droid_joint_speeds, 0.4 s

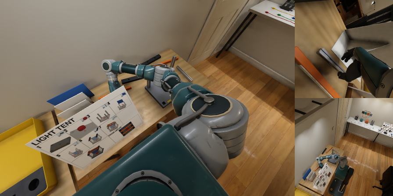R joints 51 24 -62 70 94 -104 -149, 470 -42 49, -1 42 -91, -100 -4 0, 43, tips 14 18 124, 24 76 125, 6 76 125, -10 40 66, -21 39 60. Torso joints 741. Base. Head -35 63. Camera 105 -39 662, 36 -26 -90, -58 -81 0

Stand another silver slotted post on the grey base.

[-0.06, -0.06, -0.03, -0.18, -0.08, 0.09, -0.17, 0.55, 0.000, 0.000, 0.000, 0.000, 0.000, 0.000, 0.000, 0.000, 0.000, 0.000, 0.000, 0.000, 0.000, 0.000, 0.000, 0.000, 0.000, 0.000, 0.000, 0.00, 0.00]
